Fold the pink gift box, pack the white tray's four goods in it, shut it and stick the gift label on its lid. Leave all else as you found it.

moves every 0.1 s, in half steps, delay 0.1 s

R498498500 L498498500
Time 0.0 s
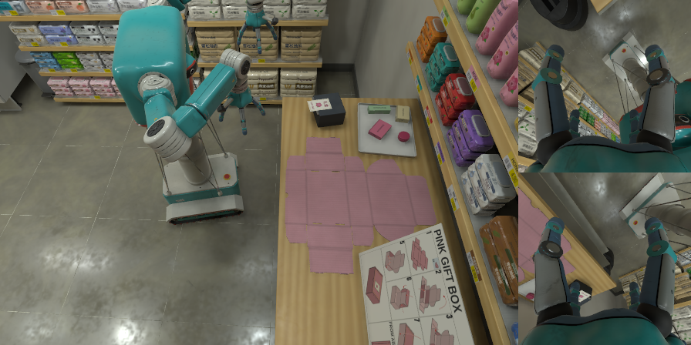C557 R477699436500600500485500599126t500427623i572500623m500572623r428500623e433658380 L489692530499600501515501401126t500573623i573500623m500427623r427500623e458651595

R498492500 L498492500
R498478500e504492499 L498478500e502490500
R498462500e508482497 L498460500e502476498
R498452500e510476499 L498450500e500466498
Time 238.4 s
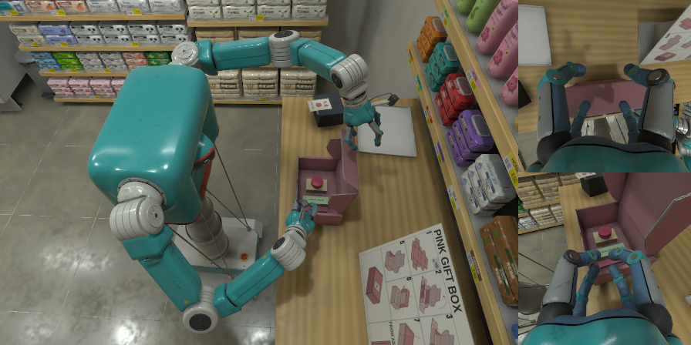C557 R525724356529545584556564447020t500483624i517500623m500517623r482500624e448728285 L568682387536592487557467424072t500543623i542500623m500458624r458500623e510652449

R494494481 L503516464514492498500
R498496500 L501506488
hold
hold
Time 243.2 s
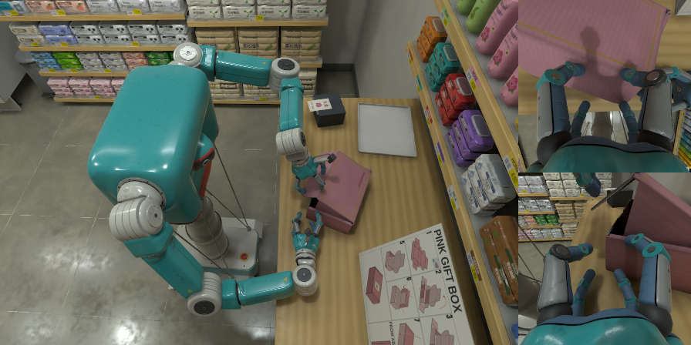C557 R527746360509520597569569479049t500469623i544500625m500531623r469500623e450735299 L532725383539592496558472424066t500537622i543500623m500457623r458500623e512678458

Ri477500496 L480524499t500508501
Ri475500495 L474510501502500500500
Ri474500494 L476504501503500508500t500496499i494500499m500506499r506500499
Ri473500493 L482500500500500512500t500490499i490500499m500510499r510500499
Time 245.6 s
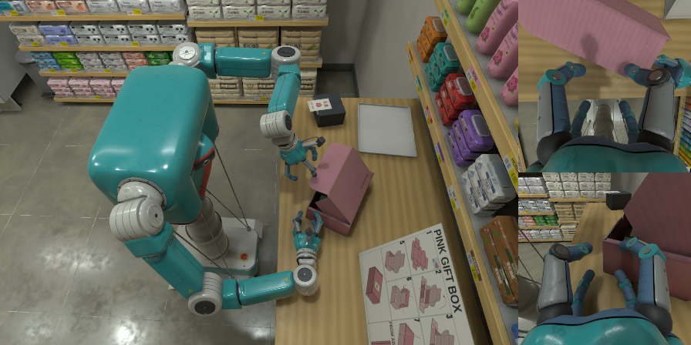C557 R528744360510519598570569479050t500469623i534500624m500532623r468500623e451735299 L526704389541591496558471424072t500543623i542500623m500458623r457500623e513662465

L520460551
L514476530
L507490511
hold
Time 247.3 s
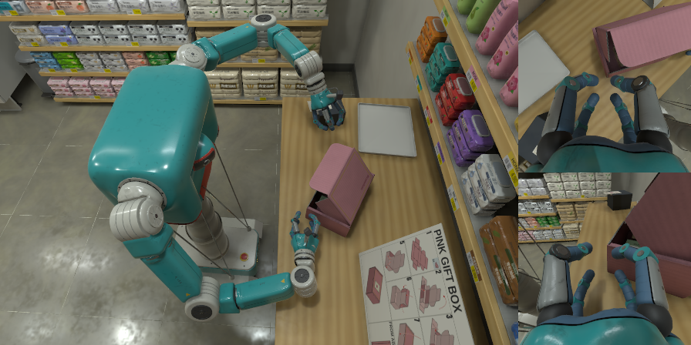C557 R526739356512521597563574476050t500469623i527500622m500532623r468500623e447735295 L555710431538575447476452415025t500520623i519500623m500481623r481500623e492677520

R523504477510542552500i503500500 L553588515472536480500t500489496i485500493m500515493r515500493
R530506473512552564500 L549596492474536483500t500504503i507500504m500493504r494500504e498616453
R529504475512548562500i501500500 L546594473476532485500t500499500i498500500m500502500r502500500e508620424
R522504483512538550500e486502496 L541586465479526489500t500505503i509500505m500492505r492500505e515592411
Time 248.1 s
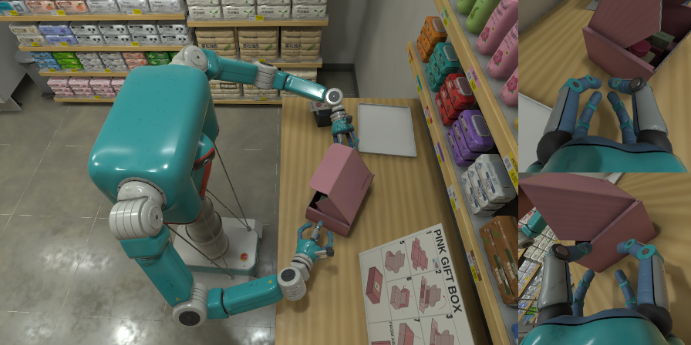C557 R537742348547530583486595473050t500469623i532500623m500532623r468500623e441735291 L573745424519544412438436454018t500516623i516500623m500484623r484500623e495709493

R498496500500502502500
R498498500
hold
Ri503500500r497500500
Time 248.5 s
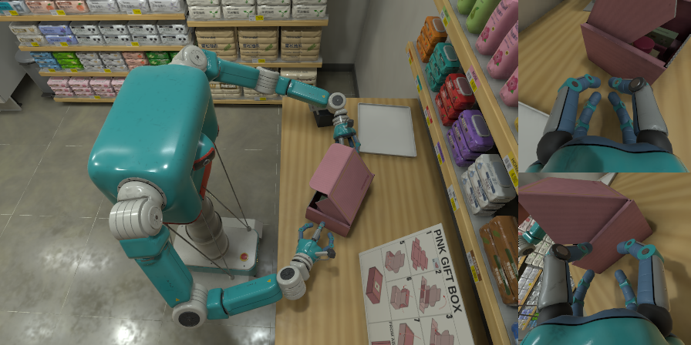C557 R537742348548531582483595474050t500469623i532500623m500532623r468500623e441735291 L574747423519543412437436455020t500517623i517500623m500483623r483500623e496710492

Ri517500501m500491501r483500501
Ri518500501r482500501
Ri518500501m500491501r482500501
Ri516500499m500490499r483500499
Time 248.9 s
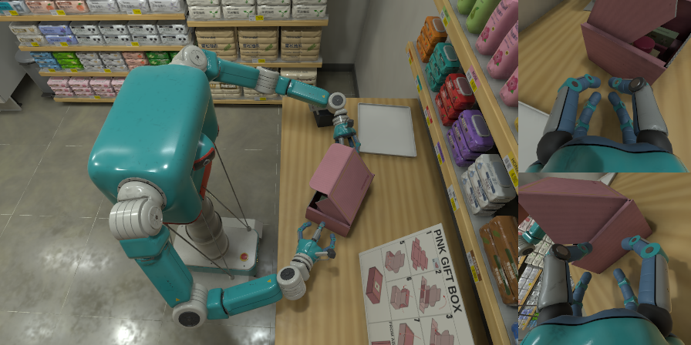C557 R537742348548531582484595474044t500469623i546500625m500526624r454500625e441735291 L574747423519543412437436455020t500517623i517500623m500483623r483500623e496710492

Rm500492499
hold
Rr497500499
hold
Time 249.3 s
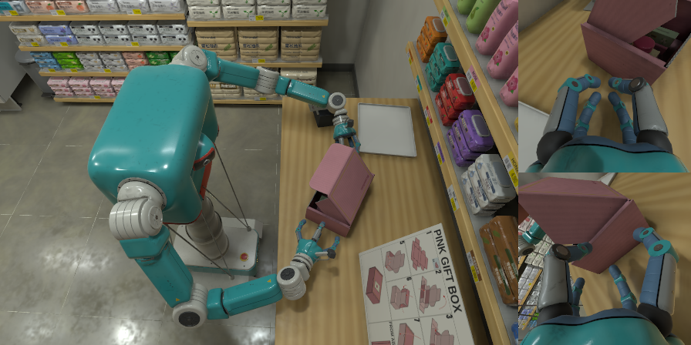C557 R537742348548531582484595474035t500469623i558500624m500517623r441500624e441735291 L574747423519543412437436455020t500517623i517500623m500483623r483500623e496710492

hold
R505500511 L500502486
R509502521 L500506472500502500500
R511500522500502500500 L496506467
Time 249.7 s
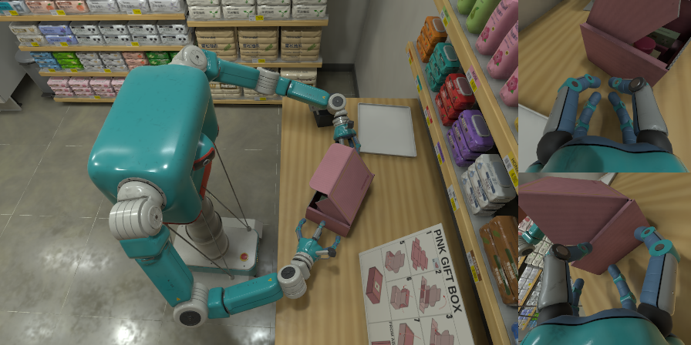C557 R538743350548531582483595474035t500469623i559500623m500517623r441500623e442735292 L574748420518543412437436456020t500517623i517500623m500483623r483500623e496710490

R510500519 L495504473
R506500517 L491500477
R504498513 L488498480
R505498511 L488498484
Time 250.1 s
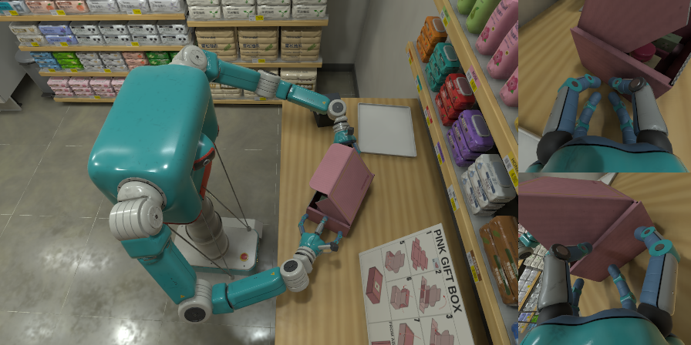C557 R540743354548531582483595474035t500469623i559500623m500517623r441500623e444735294 L572749415518544412437436456020t500517623i517500623m500483623r483500623e496711488

R503498508 L491498489
R501498504 L495498493
L495498495
Lt500502501
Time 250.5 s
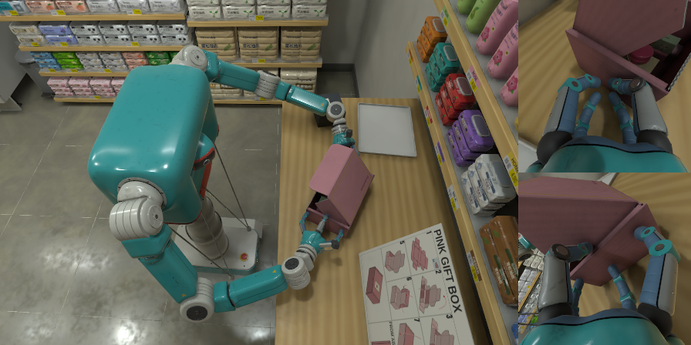C557 R541743355548531582483595474035t500469623i559500623m500517623r440500623e445735295 L571749413518543412437436456018t500515622i517500623m500483623r483500623e496711488

Rr501500500
hold
Lt500503502
Rr502500501 Lt500504502
R500498502498500500500 L495498495
R502496502498500502500 L491498491
R500498502498496502500 L480498496t500505502
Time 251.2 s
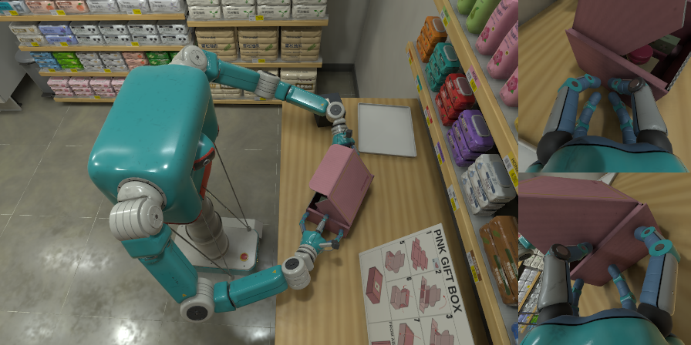C557 R541743355548532582483595473035t500469623i559500623m500517623r440500623e446735295 L571749413518543412437436456018t500514622i517500623m500483623r483500623e496712489

R498498502498490500500i501500500r504500501 L469498502500498500500
R494496503500486500500r505500500 L461498509t500508503
R493496505500484500500i501500499r505500500 L452498510500496498500t500509503
R493496505500480500500 L444496511500496498500t500509503
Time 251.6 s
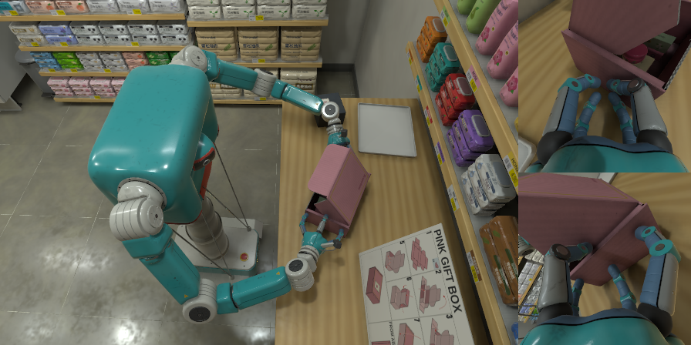C557 R540743354540533585485594471035t500469623i560500623m500517623r441500623e449733294 L565749415520544412438436454017t500514622i517500623m500483623r483500623e490714497

R491496507500478500500 L440496511500496500500t500509503
R493496507500480498500i499500500r503500501 L440496511500496500500t500510503
R493496509500480498500r501500501 L440496509500496500500
R493496511500480500500i498500502 L441496507498496500500t500510504
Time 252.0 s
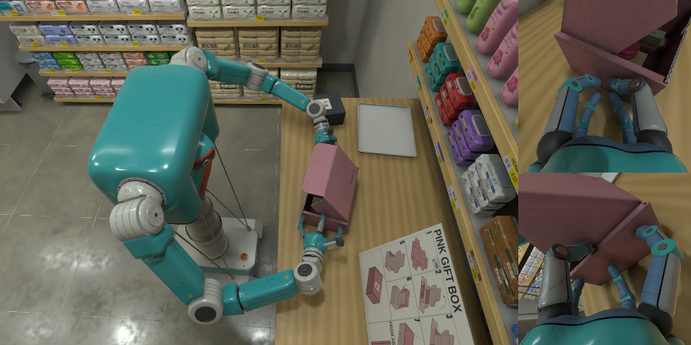C557 R538743355526533591490595469035t500469623i560500622m500517623r441500623e454730294 L553749418524544414440437451018t500515622i517500623m500483623r483500623e482715509

R493498511500480500500r500500502 L441496507498496500500t500511504
R493498511500480500500i497500502 L445496505
R494498513500482500500r499500501 L453496502500498502500t500512504
R495500511500488500500 L468496498t500512505
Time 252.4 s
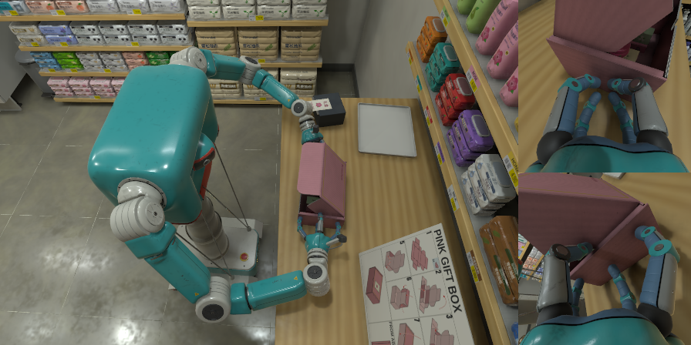C557 R536743356512533594495594467035t500469623i559500624m500517623r441500624e460727294 L542749421526544414441437449018t500515622i517500623m500483623r483500623e475714517

R495504511500494500500i498500499r499500499 L478496495498498500500t500512505
R497514510r500500498 Lt500513505
R497520510
R497520508
